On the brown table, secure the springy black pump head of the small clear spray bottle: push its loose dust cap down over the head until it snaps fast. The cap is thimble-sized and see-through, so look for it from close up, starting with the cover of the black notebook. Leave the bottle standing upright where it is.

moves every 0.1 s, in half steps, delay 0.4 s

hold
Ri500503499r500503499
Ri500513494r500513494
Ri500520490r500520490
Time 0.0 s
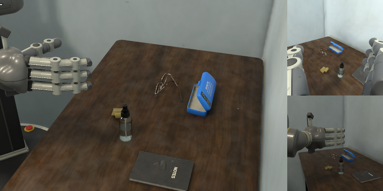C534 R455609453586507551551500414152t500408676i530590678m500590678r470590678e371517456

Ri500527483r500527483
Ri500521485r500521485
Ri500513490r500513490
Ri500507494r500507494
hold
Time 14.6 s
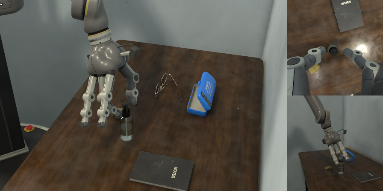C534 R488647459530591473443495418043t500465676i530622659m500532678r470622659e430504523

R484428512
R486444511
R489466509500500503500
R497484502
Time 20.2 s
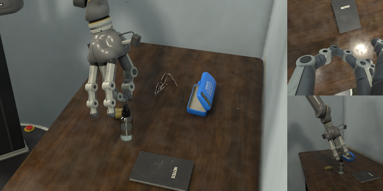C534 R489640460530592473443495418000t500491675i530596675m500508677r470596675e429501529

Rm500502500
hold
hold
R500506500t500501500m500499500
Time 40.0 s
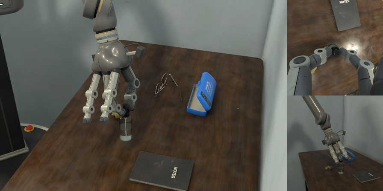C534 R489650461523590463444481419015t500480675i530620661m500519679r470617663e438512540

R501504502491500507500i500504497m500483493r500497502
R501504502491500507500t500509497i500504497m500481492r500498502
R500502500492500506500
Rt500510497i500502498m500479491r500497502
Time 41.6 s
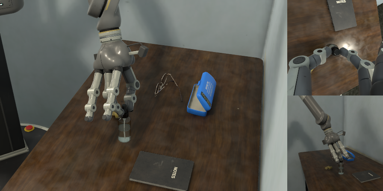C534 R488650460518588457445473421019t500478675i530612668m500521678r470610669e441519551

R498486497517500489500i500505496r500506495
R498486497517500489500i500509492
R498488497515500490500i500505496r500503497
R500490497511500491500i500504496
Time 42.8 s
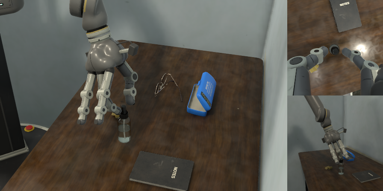C534 R487646459530591473443495418034t500470676i530624657m500528678r470625657e430503524

Rt500505500m500495500
Rt500505500m500495500
Rt500505500m500495500
Rt500501500m500499500
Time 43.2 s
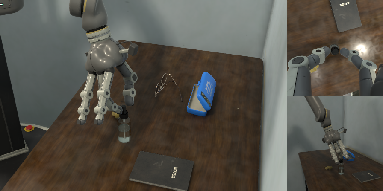C534 R487646459530591473443495418024t500475676i530625657m500522678r470625657e430503524

Rt500504498i500498502m500493497r500498502
Rt500508497i500493506m500486494r500493506
Rt500511495i500493506m500482492r500493506
Ri500492506m500483493r500492506
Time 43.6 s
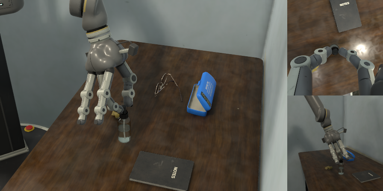C534 R487646459530591473443495418016t500480676i530625657m500519679r470625657e430503524

Rt500511496i500492506r500492506
Ri500492506r500492506
Ri500492505r500492505
Ri500492505r500492505
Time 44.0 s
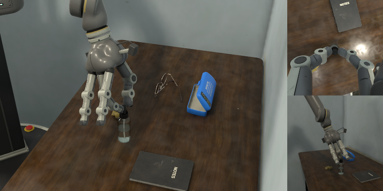C534 R487646459530591473443495418013t500481675i530617663m500517677r470617663e430503524

Ri500492505r500492505
R498498501i500492505r500492505
R498494501
R499492498
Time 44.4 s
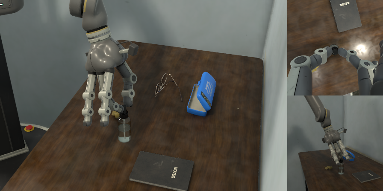C534 R487646459530591473443495418013t500481675i530607670m500517677r470607670e430503524

hold
R500500500
hold
hold
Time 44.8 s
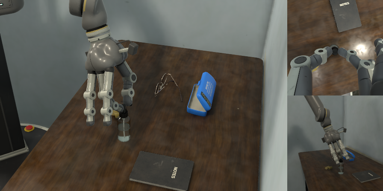C534 R487645459530591473443495418013t500481675i530600675m500517677r470600675e430503524

hold
hold
R500504500
R500506500
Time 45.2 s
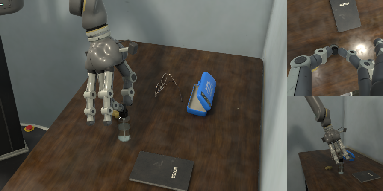C534 R487645459530591473443495418013t500481675i530599675m500517677r470599675e430503525

R500504500
hold
hold
Rt500508497m500487495
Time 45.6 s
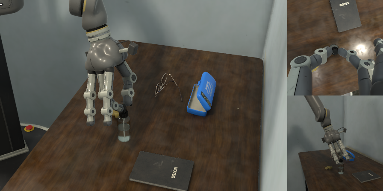C534 R487646459530591473443495418013t500481675i530599675m500517677r470599675e430503524

Rt500503499m500496499
Rt500499500m500501500
Rt500498500m500502500
Rt500497500m500503500
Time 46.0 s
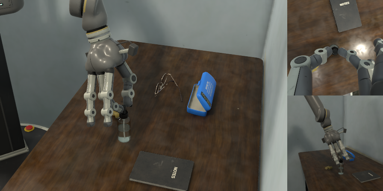C534 R487646459530591473443495418013t500481675i530599675m500517677r470599675e430503524

Rt500496500m500503500
Rt500493500i500512492m500506500r500512492
Ri500515491r500519488
Ri500516489r500519487
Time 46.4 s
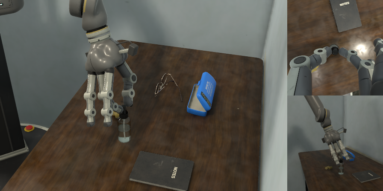C534 R487646459530591473443495418018t500478676i530599675m500520678r470599675e430503524

Ri500513490m500502500r500512490
Ri500505496
Rr500505496
Ri500505496r500507494
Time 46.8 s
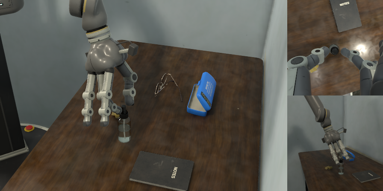C534 R487646459530591473443495418030t500472676i530615665m500525678r470617664e430503524

Ri500505496
Ri500505495r500505496
hold
Rt500490504i500504496m500509503
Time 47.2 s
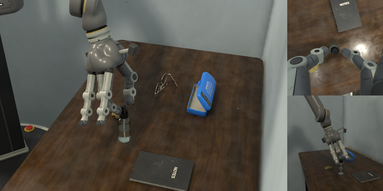C534 R487646459530591473443495418031t500472676i530620662m500526678r470620661e430503524

Rt500470507m500530506
Rt500449503m500544503
Rt500447497m500551497
Rt500465494m500536494
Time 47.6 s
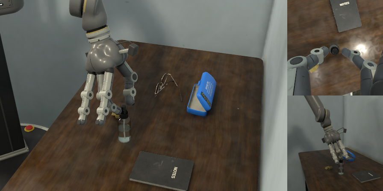C534 R487646459530591473443495418035t500470676i530620661m500528679r470624657e430503524

Rt500482495
Rt500490496i500505496
hold
Rt500501499i500503497m500496500
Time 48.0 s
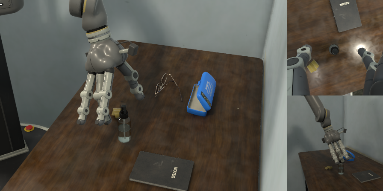C534 R487646459530591473443495418144t500416679i530621660m500584680r470625657e430503524

R500500500501500502500t500511500m500488500
R500502500502500503500t500512500m500488500
R503502500505500506500t500510499m500489499
R500502497507500509500t500508499m500489499
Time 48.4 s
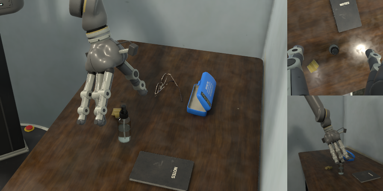C534 R487646459530591473443495418152t500408676i530625657m500590678r470625657e430503524

R502502499510500510500t500507500m500488500
R502502499512500511500t500506500m500487500
R502502496510500513500t500507500m500487501
R502504499510500513500t500508499m500488500
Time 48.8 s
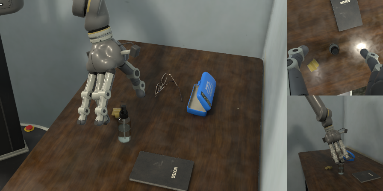C534 R487646459526594477443495418125t500423676i530625657m500572678r470625657e434507529

R502504499513500513500t500508500m500488500
R502504496513500513500t500509500m500488497
R502502496510502513500t500509500m500488491
R502502499510500513500t500510500m500487485
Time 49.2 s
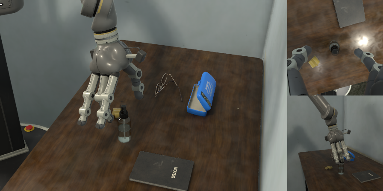C534 R488647458518597484443497418102t500431676i530625657m500556678r470625657e438512531

R502504499512500511500t500510500m500488486
R502502496510500510500t500510500m500490491
R500502497507500509500t500510496m500497496
R500500500505500506500t500512490m500496499
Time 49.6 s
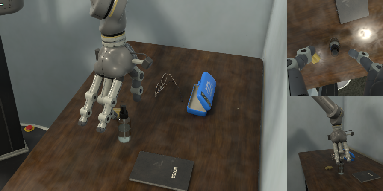C534 R488648458508599493443498418075t500441676i530625657m500539669r470625657e442518530

R500502500504500505500t500511486
Rt500513485
Rt500510490
Rt500504499m500498499
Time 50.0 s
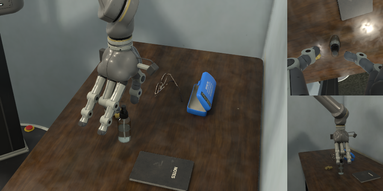C534 R488648458502600498443499418055t500452674i530625657m500531660r470625657e443521527

Rt500497505i500497503m500495498r500497503
Rt500498501i500500501m500501500r500499500
Rt500501498m500502501
Rr500501499
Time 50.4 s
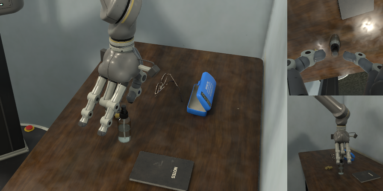C534 R488648458500600499443500418037t500467658i530625657m500528660r470625657e444523526

hold
Rt500503499i500501499
Rr500504496
hold
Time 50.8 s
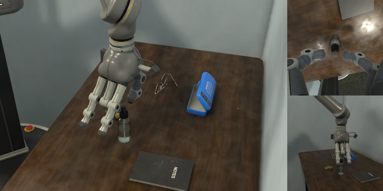C534 R488648458500600499443500418038t500466659i530624658m500528660r470620661e444523526

hold
R499506498r500503497
R499514498
R499516498
R500514500r500503497
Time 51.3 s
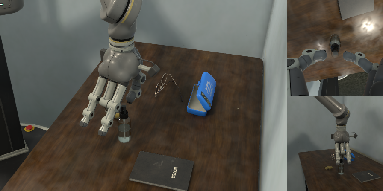C534 R488648458500600499443500418035t500469658i530623658m500528660r470622660e444523526

R500510500
hold
R500502500r500503497
hold
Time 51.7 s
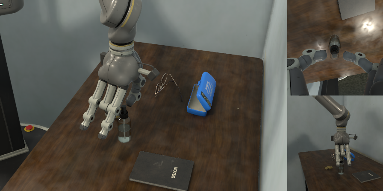C534 R488651458500600500443500418035t500469658i530623658m500528660r470621661e445524526

Rr500503497
Rr500503497
Rt500504500m500496500r500506494
Rt500505500m500495500r500507494
Rm500495500
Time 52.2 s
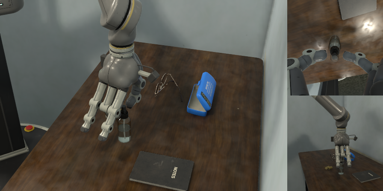C534 R488652458500600499443500418035t500469658i530623658m500528660r470618663e445525525

Rt500504500m500495500
Rm500495500
Rt500503500m500495500
Rt500503500m500495500
Rt500504500m500495500
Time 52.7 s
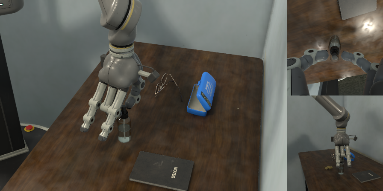C534 R488652458500600499443500418026t500474658i530623658m500523660r470623658e445525525

Rt500504500m500495500
Rt500502498i500501499m500496498
Rt500507495i500498502m500487492r500497503
Rt500513492i500494505m500478486r500493506
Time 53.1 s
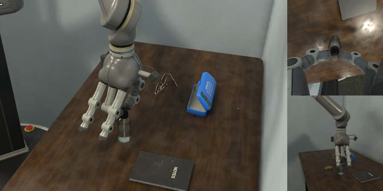C534 R488652458500600499443500418017t500477658i530623658m500517660r470625657e445525525

Rt500515492i500491507m500476485r500491508
Rt500516492i500491507m500476485r500492506
Ri500494504m500476485r500492506
Ri500498502r500494504
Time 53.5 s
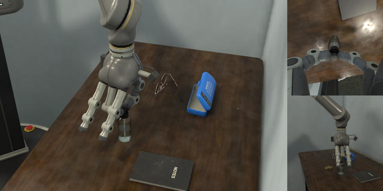C534 R488652458500600499443500418014t500478658i530622659m500515660r470624658e445525525

Rm500475485r500498501
hold
R500498500497500502500i500499501r500503498
R500500500492500506500i500496502m500475484
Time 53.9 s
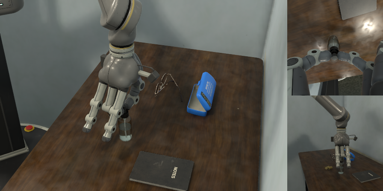C534 R488652458500600499443500418012t500480657i530608670m500515659r470609669e445525525

R500504500494500505500
R500506500
R499510498i500496502r500503498
R497516500t500514493i500495503
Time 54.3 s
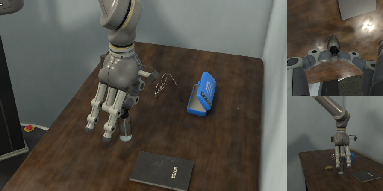C534 R488652458499600498443497418012t500480657i530608670m500515660r470604673e446526528

R498518501
R498522501
hold
hold
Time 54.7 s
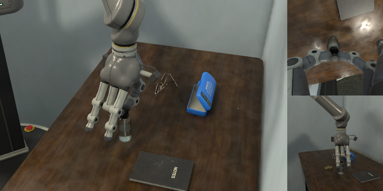C534 R488653457497600496443495418011t500480656i530603673m500515659r470605672e446527528

R494524499
R494530499
hold
Rm500476488
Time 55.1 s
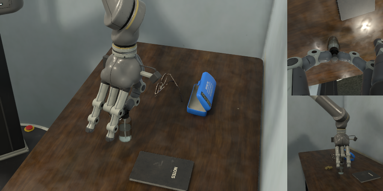C534 R488653458498600496443495418011t500480655i530599675m500515658r470605672e446527528

hold
hold
R496508498
R496492498
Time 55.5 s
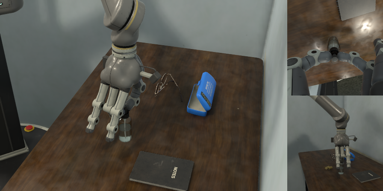C534 R488654458498600496443495418011t500480654i530599675m500515657r470605672e446527528

R497492500
Rt500515493m500475485
hold
hold
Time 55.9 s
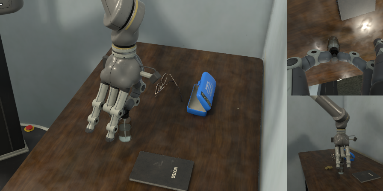C534 R488653457498600496443495418011t500480655i530599675m500515658r470605672e446526528

R500504500
R498508501
R498512501498500501500
R497514500495500504500
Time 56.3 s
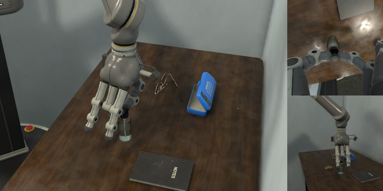C534 R488652457497600496443495418011t500480656i530599675m500515660r470605672e446526528

R500512500491500507500
R498512501486500511500
R497512500484500512500
R496512498484500512500
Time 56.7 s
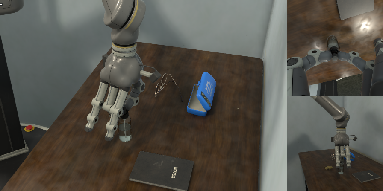C534 R488653458497600495443494418011t500480655i530599675m500515659r470605672e446527529

R496512495489502509500
hold
R496512498497500502500t500513495m500474483
hold
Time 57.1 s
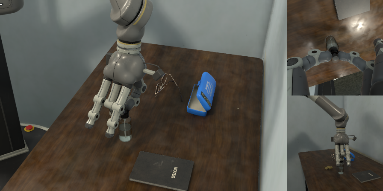C534 R488653458491599486444484419011t500480655i530599675m500515660r470605672e448530535

hold
R495514497509500495500
R495514497518500488500
R495514497523500484500
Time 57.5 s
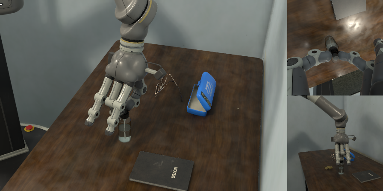C534 R488653458488598482444478420012t500480655i530599675m500516660r470605672e449532538

R496512498524500486500e485484440
R499510498523502487500
R500510500518502488500
R498510501514500489500
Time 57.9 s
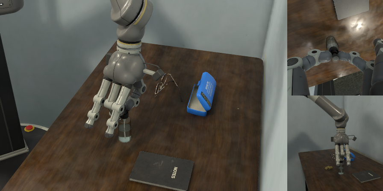C534 R488653457495599491443490418011t500480655i530599675m500515659r470605672e446527529

R498510501512500493500
R500512503508500497500t500515492m500476486
hold
hold
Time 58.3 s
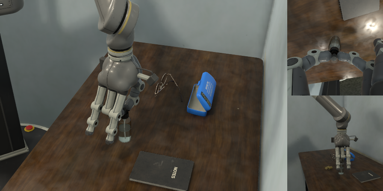C534 R488653457504600506443507418011t500479656i530599675m500514658r470605672e443524520

hold
R500508503494500505500
R500506503487500510500
R501502504486500511500
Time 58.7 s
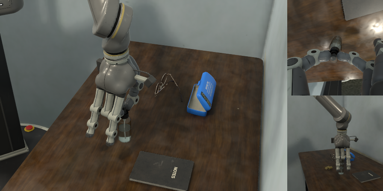C534 R488653458507599509443511418012t500479657i530599675m500514658r470605672e443524518

R500498500486500511500
R500498500491500507500
R500498500495500504500
R499498498
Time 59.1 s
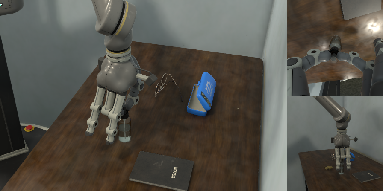C534 R488653458502600503443503418011t500479656i530599675m500514658r470605672e445525524

hold
hold
Rt500514493m500478488
Rt500511495m500483492r500502499
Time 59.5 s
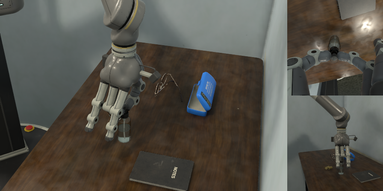C534 R488653458497600497443496418012t500479656i530599675m500514659r470605672e446526528

Rt500508496m500487494
Rt500507497m500489495
Rt500505498m500491496
Rm500492496
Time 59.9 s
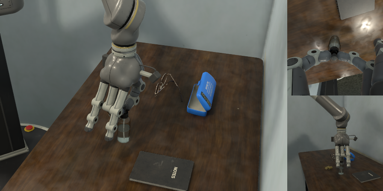C534 R488652458497600497443496418012t500479657i530599675m500514659r470605672e446526528

Rt500503499i500499500m500495498
Rt500502499i500502498m500496498r500502498
Ri500503498r500504497
R500496500i500504498r500503498
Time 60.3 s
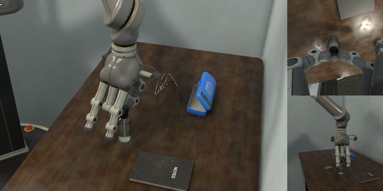C534 R488652458497600497443496418013t500479657i530599675m500515660r470607671e446526528

R500494500i500503498r500499500
R500494500i500503498r500499500
hold
Rr500497501
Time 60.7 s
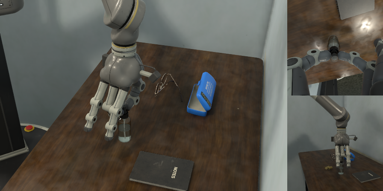C534 R488652458497600497443496418014t500478657i530601674m500516660r470609669e446526528

hold
R498500501
R498504501
R500508500
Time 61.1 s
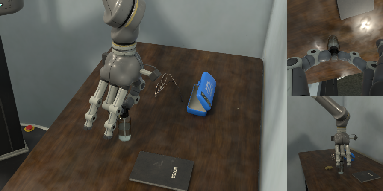C534 R488651458497600497443496418014t500478657i530604672m500516660r470608669e446526528

R500510500
R500508500
R499510498
R499514498
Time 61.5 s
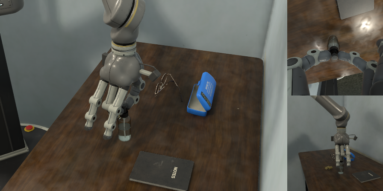C534 R488652458497600497443496418014t500478657i530604671m500516660r470605671e446526528

hold
hold
R499516498
R499520498
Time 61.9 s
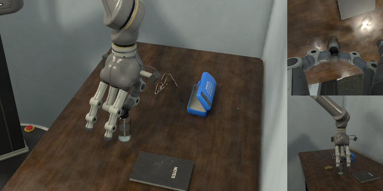C534 R488653458497600497443496418014t500479656i530604671m500516659r470605671e446527527

R497520500
hold
hold
Rt500503501i500502499m500493499r500502499
